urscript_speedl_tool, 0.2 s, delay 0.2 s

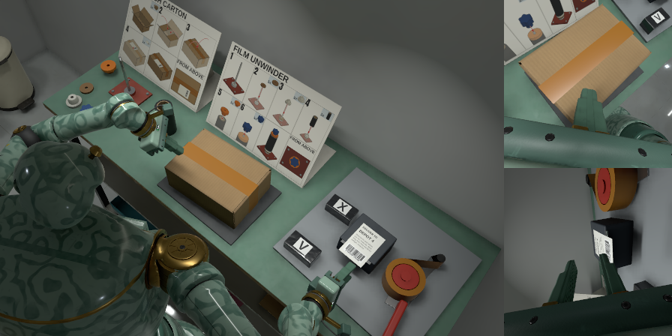R 251 1156 453, 66 28 69, -12 96 -27, 34. L -202 1112 801, 59 81 -1, -2 0 -100, 0. Base. Camera 1312, 1 83 55, 100 -1 0

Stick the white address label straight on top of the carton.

speedl(in_tool([-0.013, 0.015, 0.014, -0.02, 0.01, 0.03]), a=5) # right
rq_move(176) # right
speedl(in_tool([0.000, 0.000, 0.000, 0.00, 0.00, 0.00]), a=5) # left
rq_move(255) # left
set_base([0.000, 0.000, 0.00])
